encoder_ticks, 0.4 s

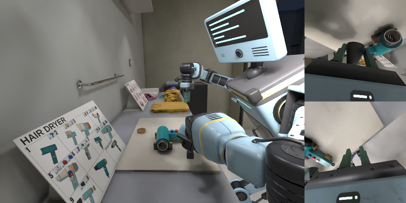R joints 141 59 -84 119 -72 103 -94, 432 -269 181, 0 0 -100, -40 -92 0, 26. L joints 127 60 -99 131 -86 42 137, 429 108 68, 14 -67 -73, 91 -21 37, 52. Torso joints 295. Base. Camera 441 748 424, 21 -95 -23, -98 -21 -5
3656,2716,1088,3404,1229,3218,982,26,3490,2734,923,3543,1064,2522,3611,52,295,0,0,2048

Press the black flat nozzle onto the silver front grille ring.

3657,2716,1088,3403,1230,3219,982,26,3495,2736,951,3525,1059,2532,3235,43,294,0,0,2048
